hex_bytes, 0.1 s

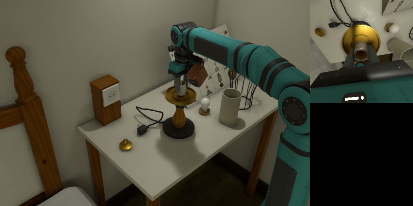R 112 718 1086, 1 100 0, 73 0 68, 37. Camera 938, 0 59 81, 100 -1 0

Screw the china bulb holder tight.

800801800800800800FE8
